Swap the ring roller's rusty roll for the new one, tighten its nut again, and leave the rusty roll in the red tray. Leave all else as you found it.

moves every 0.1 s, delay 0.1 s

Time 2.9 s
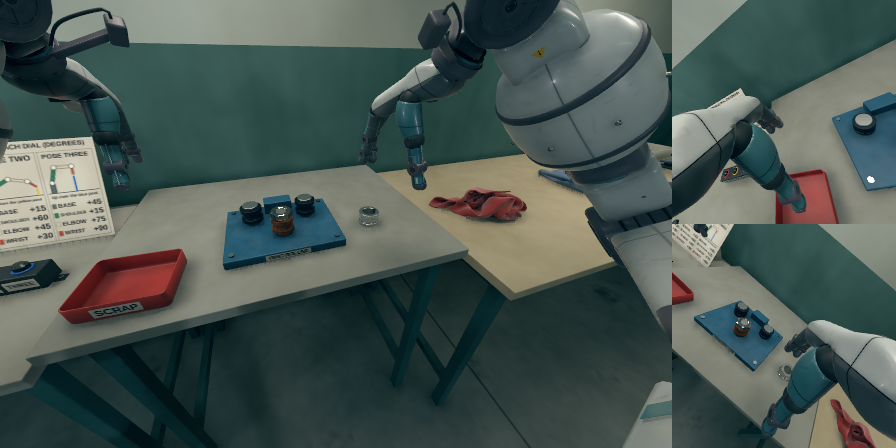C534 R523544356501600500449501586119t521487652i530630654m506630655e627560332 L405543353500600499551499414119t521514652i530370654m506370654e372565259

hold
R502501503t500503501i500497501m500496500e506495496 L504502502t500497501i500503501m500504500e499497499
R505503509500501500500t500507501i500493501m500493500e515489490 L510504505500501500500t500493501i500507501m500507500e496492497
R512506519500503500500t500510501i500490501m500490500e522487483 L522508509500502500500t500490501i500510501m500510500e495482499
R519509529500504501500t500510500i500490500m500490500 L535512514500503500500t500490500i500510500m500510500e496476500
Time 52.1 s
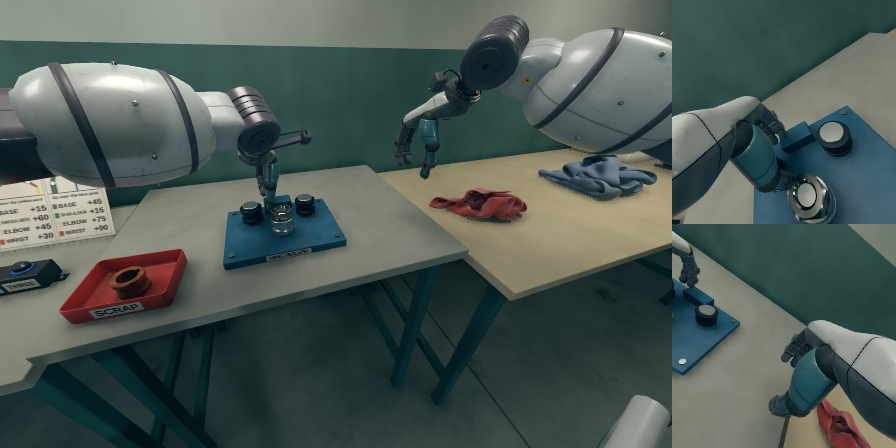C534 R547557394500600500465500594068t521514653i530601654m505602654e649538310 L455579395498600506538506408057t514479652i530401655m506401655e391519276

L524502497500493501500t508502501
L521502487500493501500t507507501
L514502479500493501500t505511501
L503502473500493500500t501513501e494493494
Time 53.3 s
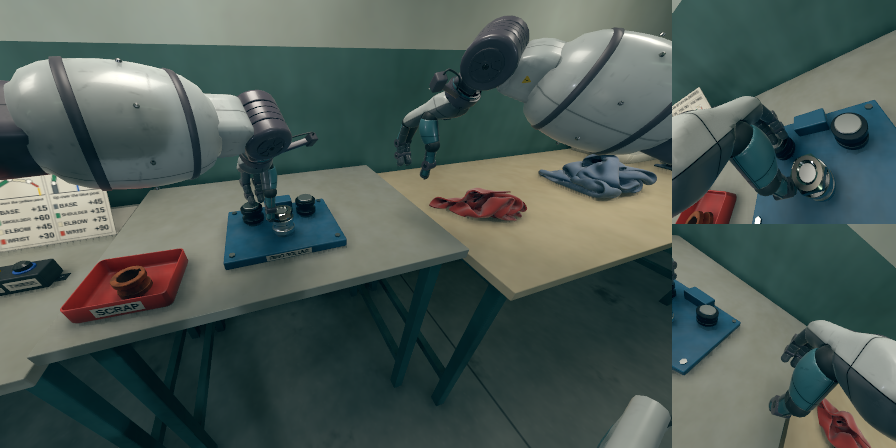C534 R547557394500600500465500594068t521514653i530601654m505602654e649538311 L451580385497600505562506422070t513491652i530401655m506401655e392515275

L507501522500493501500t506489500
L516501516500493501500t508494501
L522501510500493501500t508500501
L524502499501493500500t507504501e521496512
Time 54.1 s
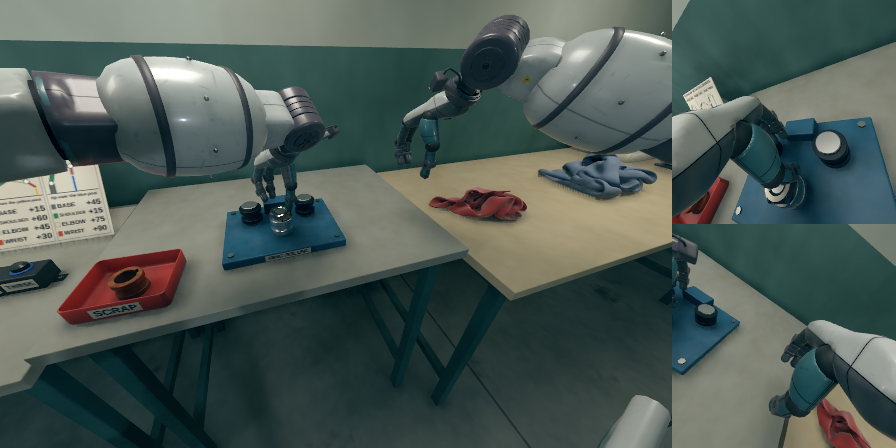C535 R547557394500600500465500594068t521514653i530601654m505602654e649537310 L461579389495600505576507435054t531475653i530401655m506401655e405515284

L495502478499493500500t491512500
L497502485498484498500t490505500e505501503
L503503491497474496500t489498499e520503512
L508503495497473496500t491495499e526505516
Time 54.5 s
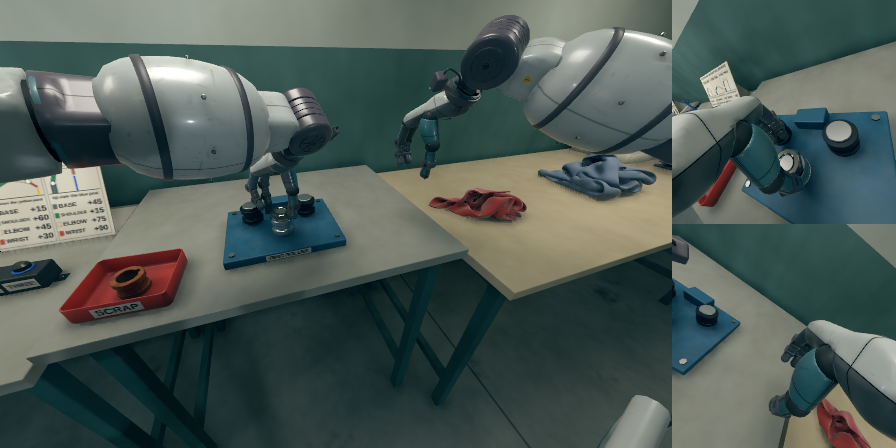C534 R547557394500600500465500594068t521514653i530601654m505602654e649538311 L461580382497600504586504450070t524491653i530401655m506401655e404515284

L509503497497478497500t496495500e523506514
L505501498498487498500t502495500
hold
Lt503498500
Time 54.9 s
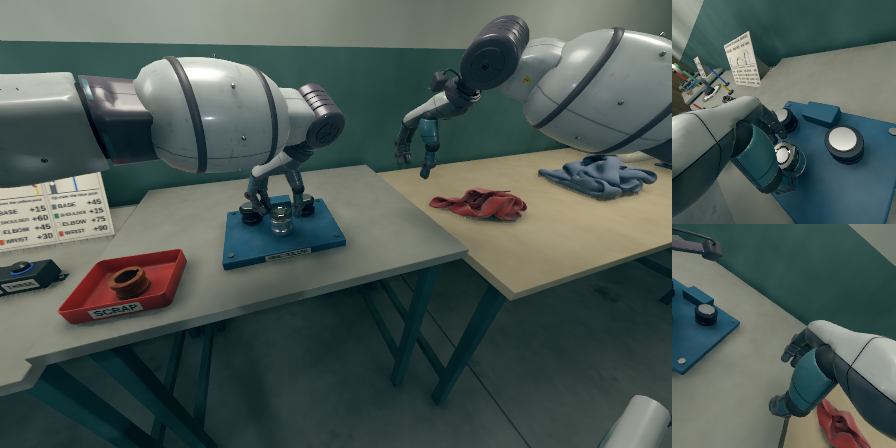C534 R547557394500600500465500594068t521514653i530601654m505602654e649537310 L463580380501600501597499474064t519485653i530401655m506401655e412517288

Lt502499500
hold
hold
hold
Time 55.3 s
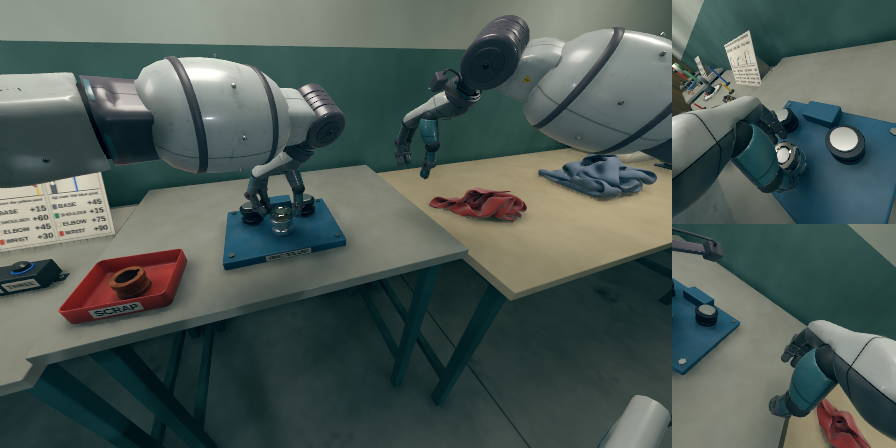C534 R547557394500600500465500594068t521514653i530601654m505602654e649537310 L463580380501600500597500474062t521484653i530401655m506401655e412517288

hold
L500500500500496500500e508494503
L501501500500491500500e511495504
L501500500500490500500
L501501500500492500500
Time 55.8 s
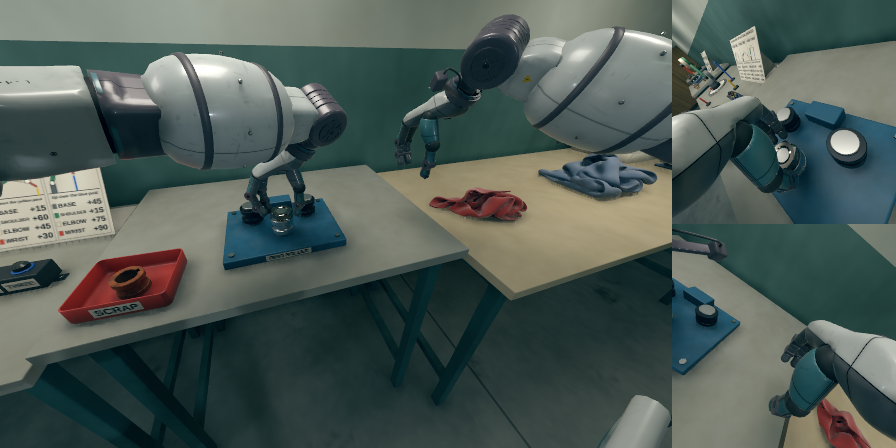C534 R547557394500600500465500594068t521514653i530601654m505602654e649537310 L464580380501600500598499482062t521484653i530401655m506401655e414515289

L500500500500495500500
hold
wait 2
Lt500496501i500504500m500504500
Lt500493501i500507500m500507500
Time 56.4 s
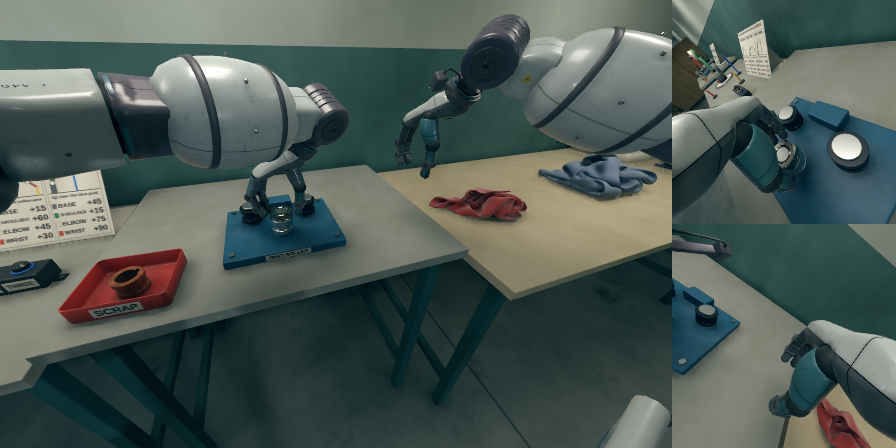C534 R547557394500600500465500594068t521514653i530601654m505602654e649537310 L464580380501600500599500487062t521484653i530401655m506401655e416516290

L500500500500501500500t500490500i500510500m500510500
Lt500489500i500510500m500511500
L500500500500501500500t500489500i500501500m500500499
Lt500492498i499506498m500503498
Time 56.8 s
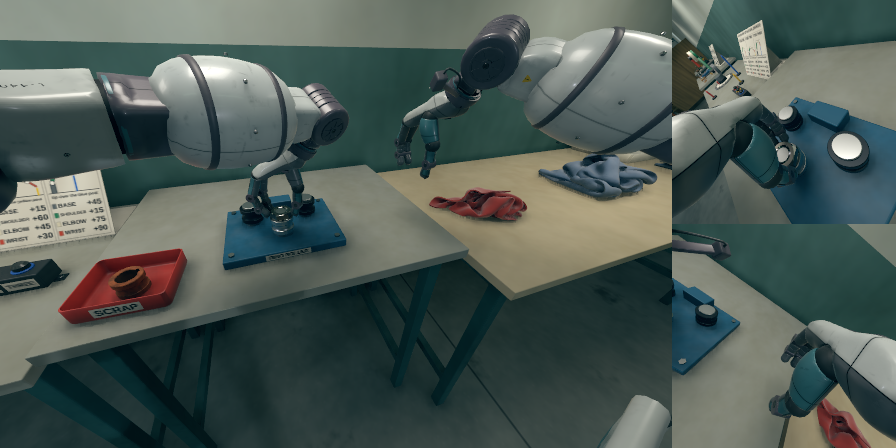C534 R547557394500600500465500594068t521514653i530601654m505602654e649537310 L464580380500600500599500487047t522476654i530410655m506408655e416516290

Lt501483496i499512497m500507498
L500501500500502500500t502476493i499519495m501511497
L500500500500506500500i500518496
L500500500500511500500t502474494i500519496m501511497
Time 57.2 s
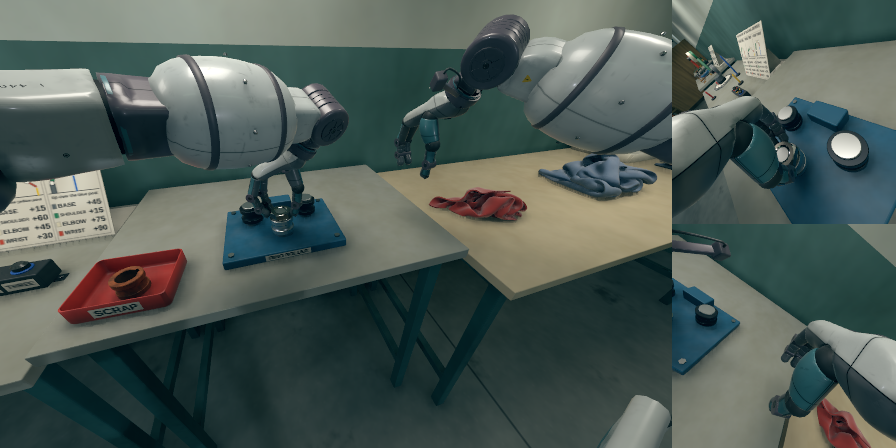C534 R547557394500600500465500594068t521514653i530601654m505602654e649537310 L464581380500600500599500485045t522474653i530410654m505408655e415516290

L501500500500514500500e489494493
L501500500500516500500
L501500500500516500500
L501500500500516500500
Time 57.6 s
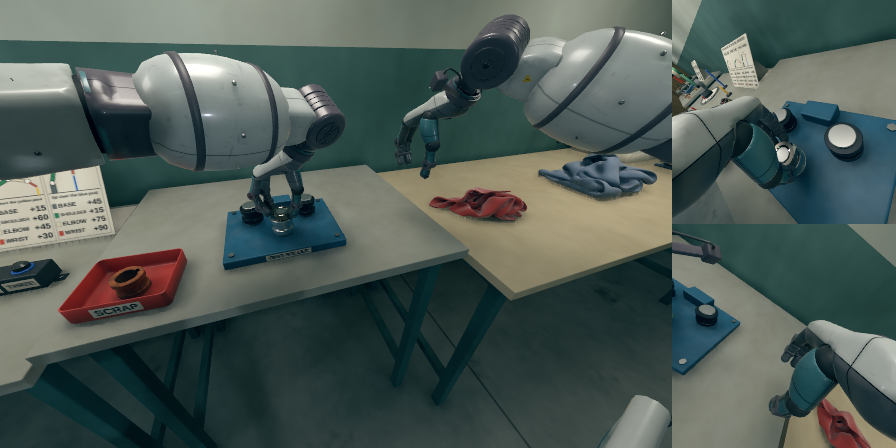C534 R547557394500600500465500594068t521514653i530601654m505602654e649537310 L464581380500600500595500468044t522474653i530410655m506409654e412514287

L501500500500516500500
L501500500501516500500
L501500500501512500500e489497493
L500500500500508499500
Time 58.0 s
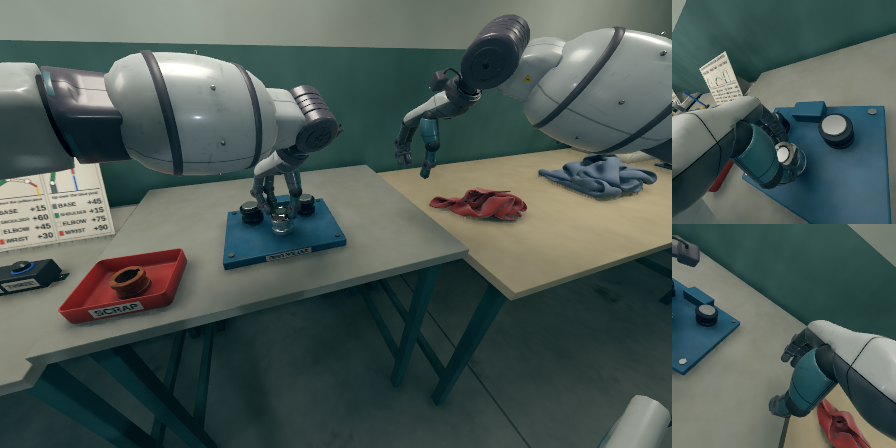C534 R547557394500600500465500594068t521514653i530601654m505602654e649537310 L464581380500600500585500448044t523474653i530410655m506409654e406514284

L501500500500506500500
L501500500500506500500t499474494
L501500500500506500500
L501500500500506500500
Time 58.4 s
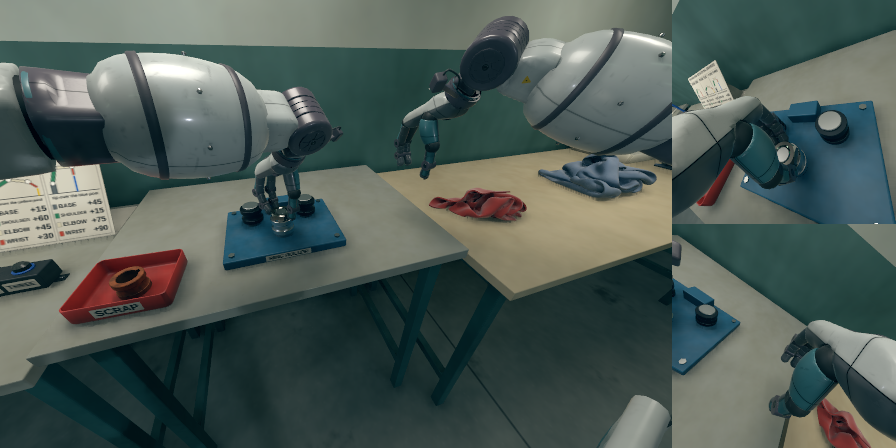C534 R547557394500600500465500594068t521514653i530601654m505602654e649538310 L464581380500600500580500440044t523474653i530410655m506410654e403514283

L500500500500500500500
hold
hold
hold
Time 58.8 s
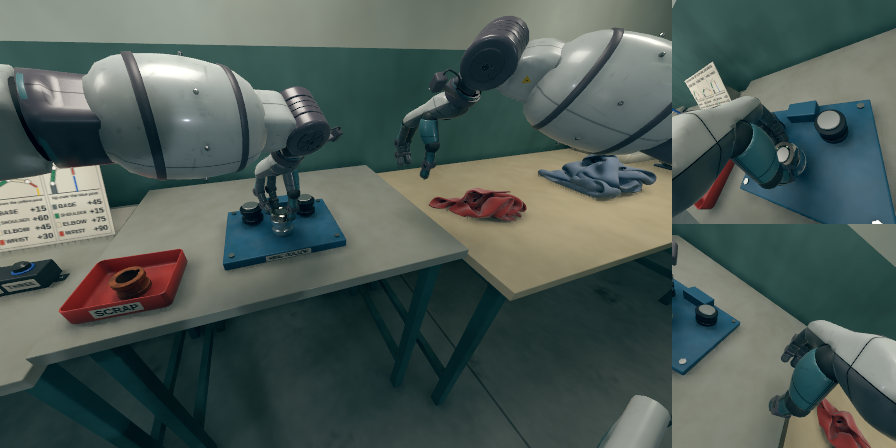C534 R547557394500600500465500594068t521514653i530601654m505602654e649538310 L464581380500600500579500439044t523474653i530410655m506409654e403514283

hold
L501500500500506500500
L502500500500511500500
L501500500500514500500t498474494m500509498
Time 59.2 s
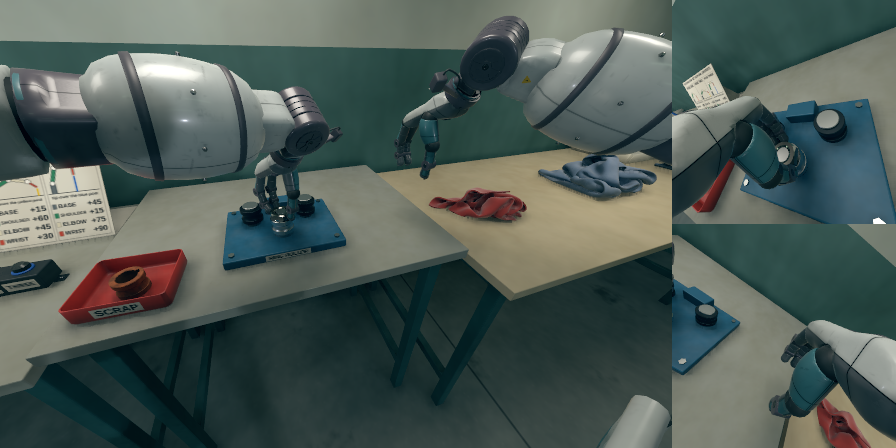C534 R547557394500600500465500594068t521514653i530601654m505602654e649538310 L464581380500600500576500435044t523474653i529410655m506410654e402514282

L501500500500514500500
L501500500500512500500e490499493
L502500500501510500500t494474493m500507498
hold
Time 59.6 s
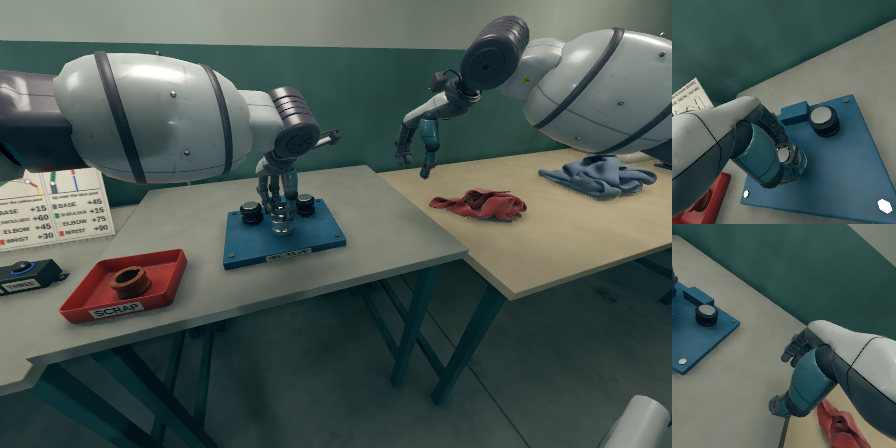C534 R547557394500600500465500594068t521514653i530601654m505602654e649537310 L464581380499600500565500424044t526474653i529409655m506411654e398514280

hold
hold
Lt497477494i499515496m501510497
hold
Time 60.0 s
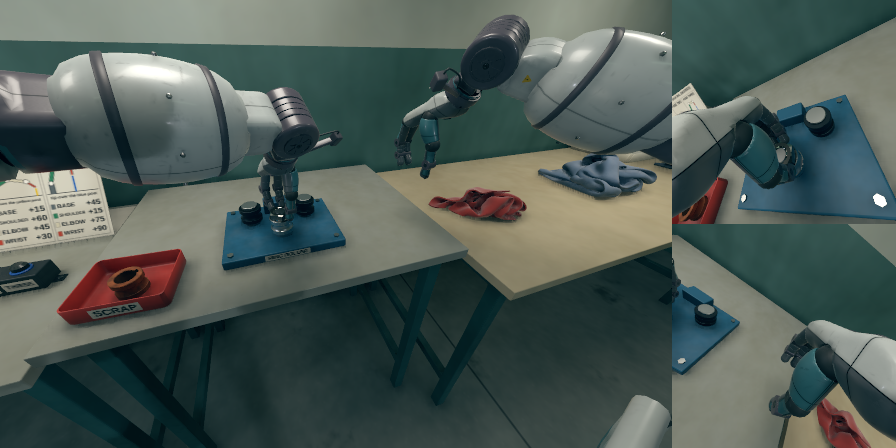C534 R547557394500600500465500594068t521514653i530601654m505602654e649537310 L465581380499600500562501421040t522472653i531413654m505409654e397514279

L497499498499503500500
L497499498499509500500
L496499498500513500500
L496499497500515499500
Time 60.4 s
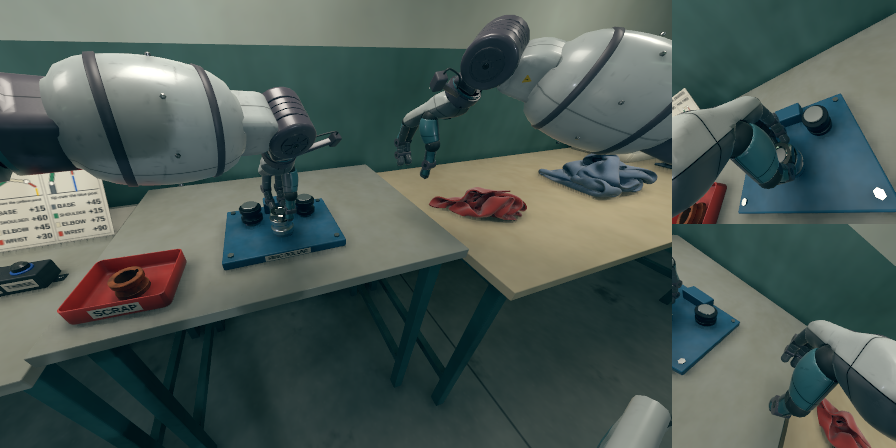C535 R547557394500600500465500594068t521514653i530601654m505602654e649537310 L465581380499600500555500417039t523472653i531415654m505410654e396514278

L496499498500514499500e486501490
L496500498500510500500e489501492
L496499498500507500500t492478494i499513497e492501494
L500499500500498500500e501501501
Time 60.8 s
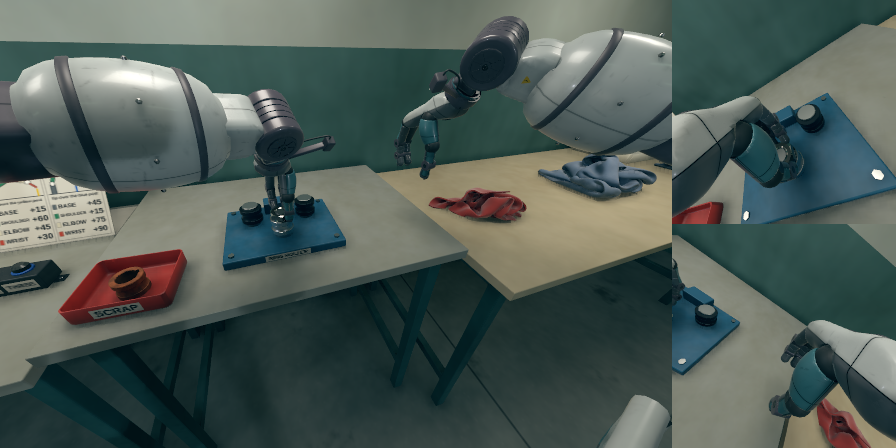C534 R547558394500600500465500594068t521514653i530601654m505602654e649538310 L465581380500600500541500409038t527470653i531415654m504410654e392516276

Lt490479494m502511497e504497502
hold
hold
hold
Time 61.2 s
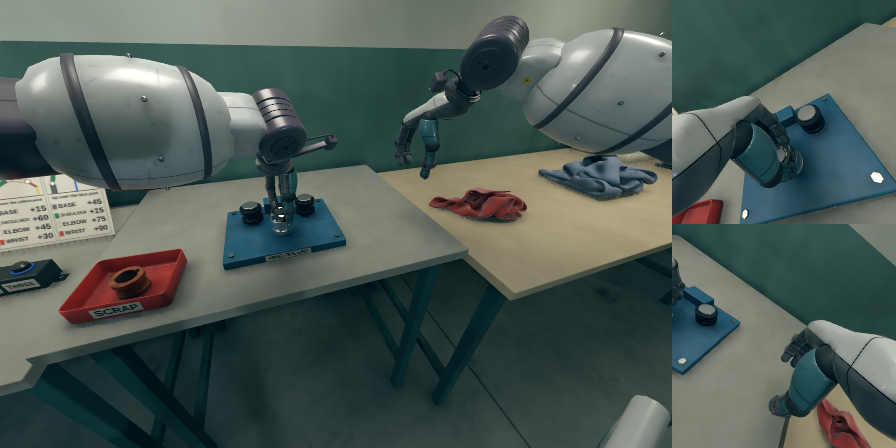C534 R547557394500600500465500594068t521514653i530601654m505602654e649537310 L466581380500600500544501410038t524471653i531416654m505409654e393515276

L494499498500505499500
L492499497499508499500t491479494i499511497
L492499497499508500500
L493499498500507500500
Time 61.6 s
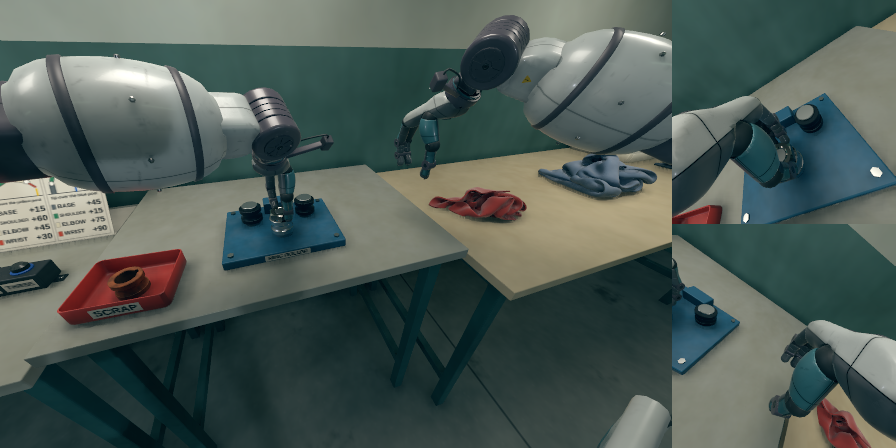C535 R547557394500600500465500594068t521514653i530601654m505602654e649537310 L465581380500600500538500408038t526471653i531415654m505409654e391516275

Lt488479494
hold
Lt486479493
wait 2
L499500499500500500500
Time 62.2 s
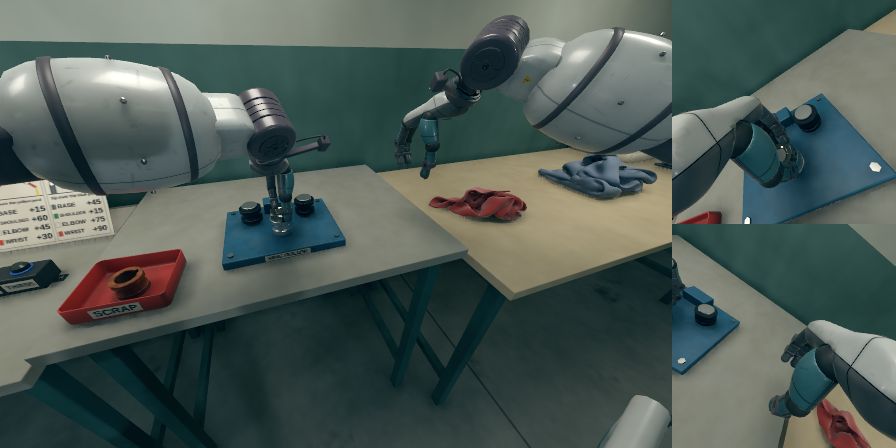C535 R547557394500600500465500594068t521514653i530601654m505602654e649537310 L465581380501600500535500406038t526471653i530415654m505409654e389516274

hold
hold
hold
L500500499500500500500
hold
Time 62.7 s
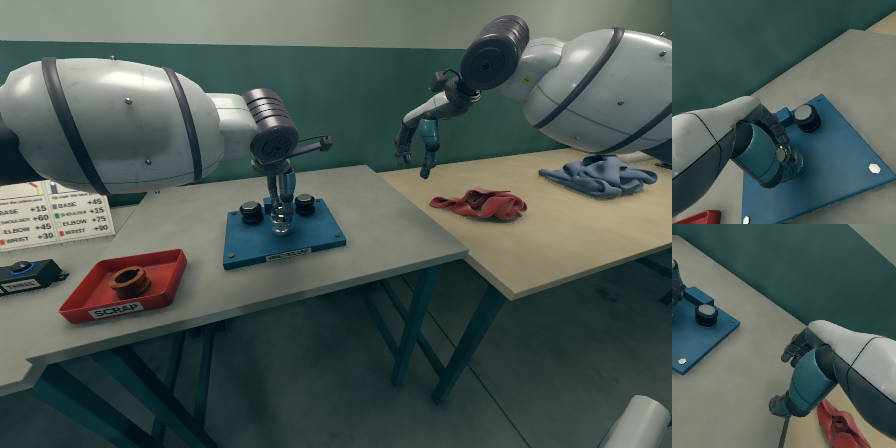C534 R547557394500600500465500594068t521514653i530601654m505602654e649537310 L466581380501600501536500407038t525471653i530415654m505409654e390517274

hold
Lt489480494i500511497m503514496
hold
L500500500500500500500
hold
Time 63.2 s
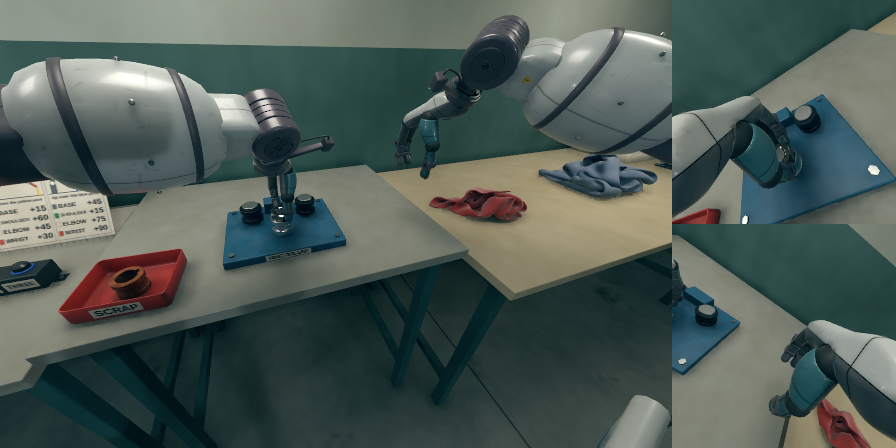C534 R547557394500600500465500594068t521514653i530601654m505602654e649537310 L466581380501600501537501407038t523470653i531417654m505407655e391517275

hold
hold
L495499498t495482496i499508498m502513497
L491499497499501500500t496492498i500504499m501506499
L491499497498500500500t499500500i500501500m499500500
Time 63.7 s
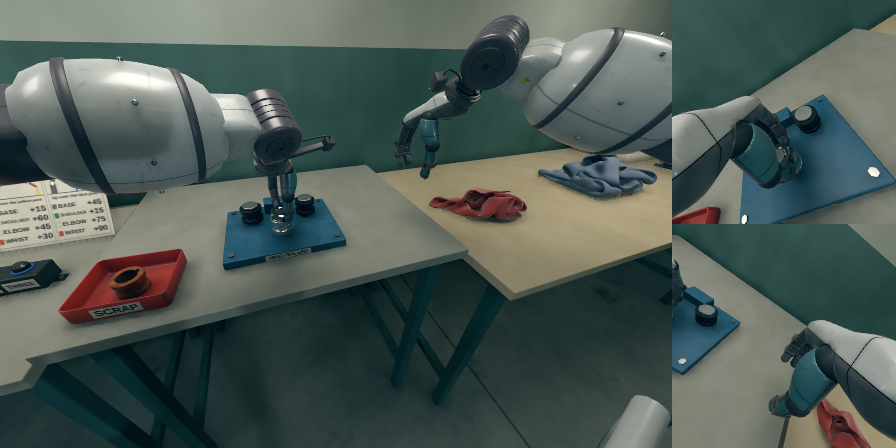C534 R547557394500600500465500594068t521514653i530601654m505602654e649537310 L466581380501600501538501408038t522471653i531417654m506407655e391516275

L492498498499498500500t498500500i499500500m499500500
L494493498i499501500
L495486499t498499499i499502499m500499499
L496473498t498499499i500502499m500498500e500485495
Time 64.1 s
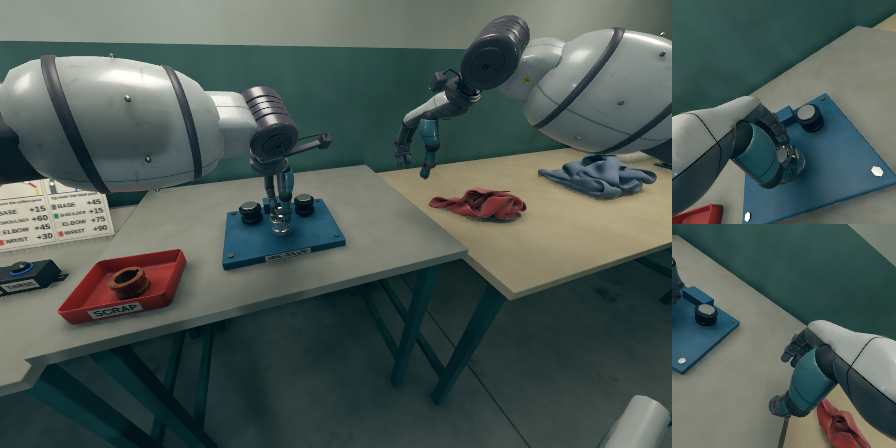C534 R547557394500600500465500594068t521514653i530601654m505602654e649537310 L465580379501600500540500408044t523474653i532412655m505407655e390516274

L497464495t499504499i500497499m500494500e500480493
L497459487t500509500i500488500m501492500e496477488
L495460479t500512501i499485501m501490500e491477483
L492461474t500510501i499488501
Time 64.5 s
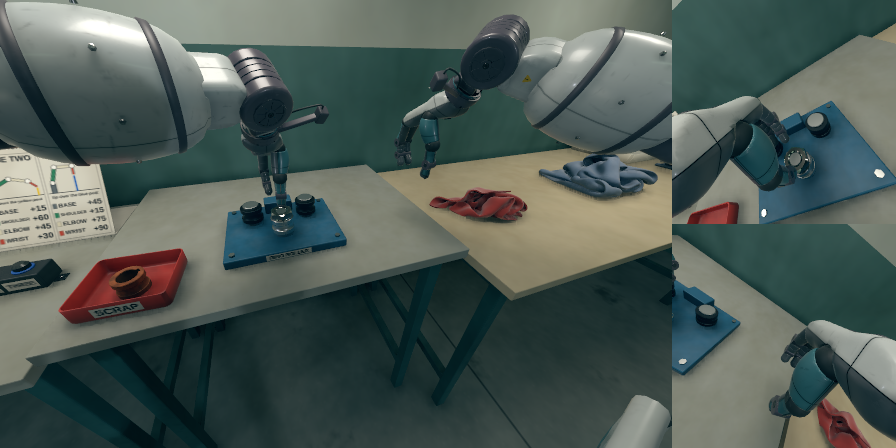C534 R547557394500600500465500594068t521514653i530601654m505602654e649537310 L463567377501600500540500408051t521477652i531410653m505401655e390509271

L491464473m500497500
L493474478t500503500i499497500m500501500
L496483486
L498493494i500499500
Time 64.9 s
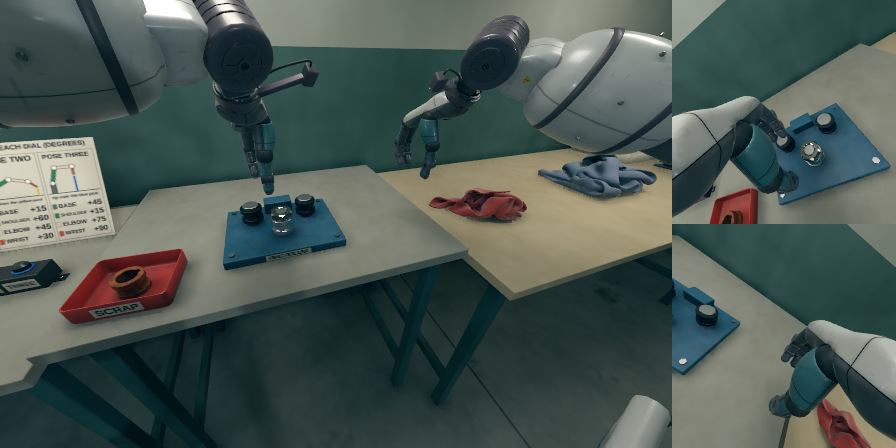C534 R547557394500600500465500594068t521514653i530601654m505602654e649538311 L460553367501600501540500408070t521487653i530398654m506395655e385502264

hold
hold
hold
hold
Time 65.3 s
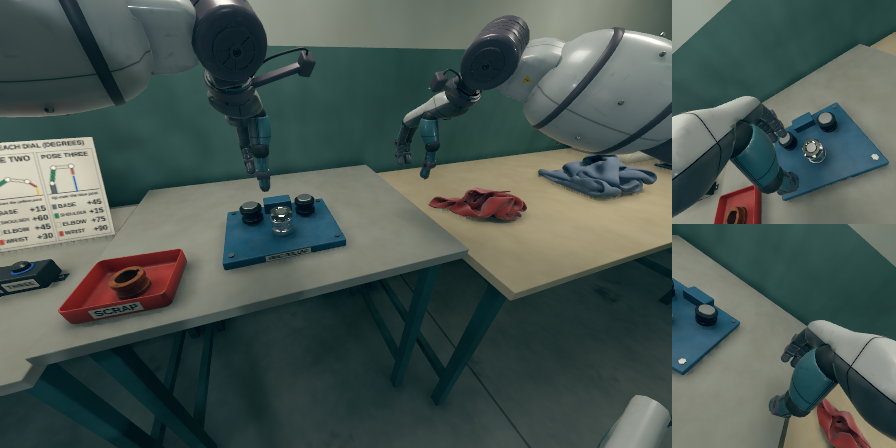C534 R547557394500600500465500594068t521514653i530601654m505602654e649537310 L460551366501600500540500408070t521487653i530397654m506396655e384501262

hold
hold
hold
hold
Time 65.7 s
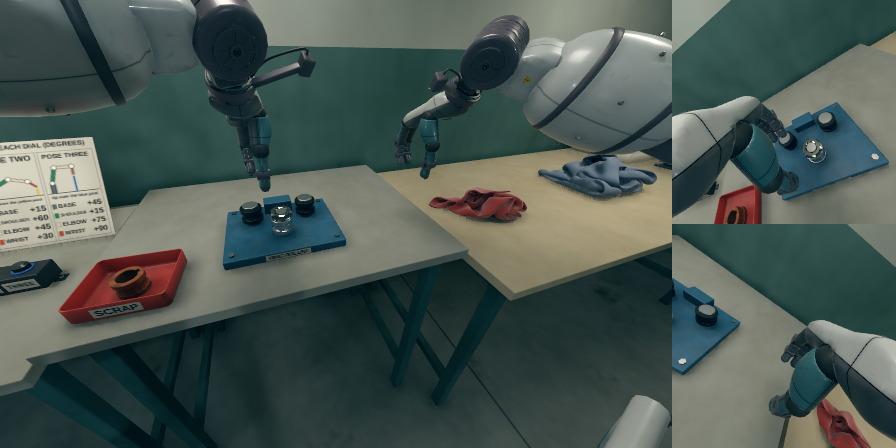C534 R547557394500600500465500594068t521514653i530601654m505602654e649537310 L460551366501600500540500408070t521487653i530397654m506396655e384501262

hold
hold
hold
hold
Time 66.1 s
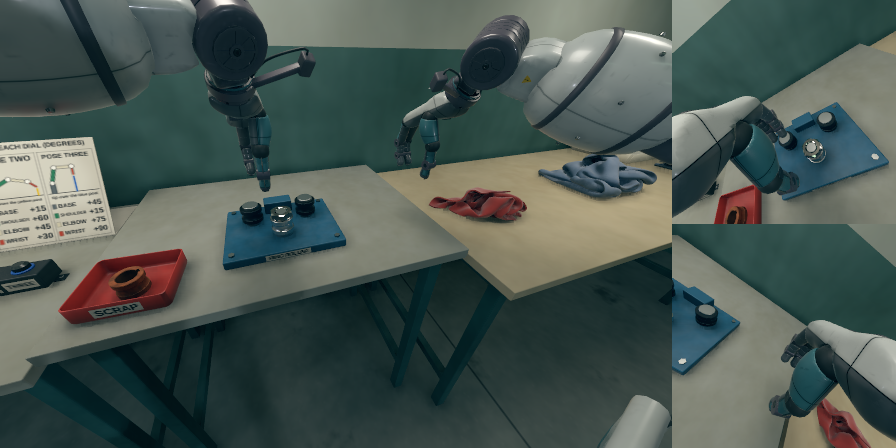C534 R547557394500600500465500594068t521514653i530601654m505602654e649537310 L460551366501600500540500408070t521487653i530397654m506396655e384501262

done
